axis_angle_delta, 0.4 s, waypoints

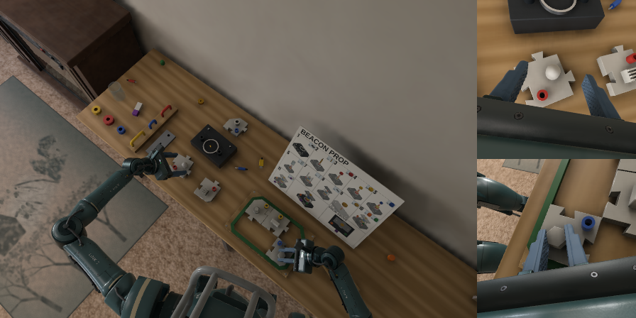R 318 -145 41, -5 71 -71, 100 8 1, 23. L 564 328 64, 47 -53 -70, -74 -67 0, 76. Base. Camera 127 -41 1324, 38 10 -92, 24 -97 -1

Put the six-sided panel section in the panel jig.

right position: 0.0 0.0 0.0; rotation: -0.73 -0.68 0.13 0.2; gripper: 3.8
left position: 0.0 0.0 0.0
base: 0.0 0.0 0.0
